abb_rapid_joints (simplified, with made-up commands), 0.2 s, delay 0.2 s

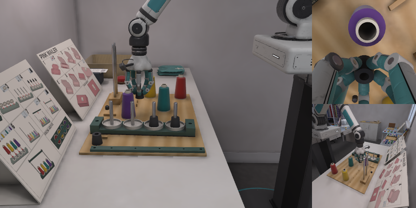R joints 8 46 96 0 37 83, 617 -79 105, 1 0 -100, -1 -100 0, 25, tips 0 -19 147, 18 -6 146, 12 17 147, -13 17 146, -19 -6 147. Torso joints 729. Base. Camera 562 1058 471, -1 -94 -35, -100 1 1
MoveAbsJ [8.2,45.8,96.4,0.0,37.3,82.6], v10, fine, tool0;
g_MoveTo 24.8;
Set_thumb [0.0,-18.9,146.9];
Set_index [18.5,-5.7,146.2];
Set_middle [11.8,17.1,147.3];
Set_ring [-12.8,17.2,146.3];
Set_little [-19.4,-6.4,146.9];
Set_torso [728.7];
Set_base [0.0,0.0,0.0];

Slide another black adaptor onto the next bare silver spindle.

MoveAbsJ [3.9,38.2,97.1,0.4,44.9,86.1], v300, fine, tool0;
g_MoveTo 9.9;
Set_thumb [0.0,-7.1,141.0];
Set_index [4.7,-2.1,138.6];
Set_middle [1.9,2.5,138.5];
Set_ring [-3.4,4.0,138.6];
Set_little [-3.4,-0.7,138.3];
Set_base [-0.1,0.1,0.0];
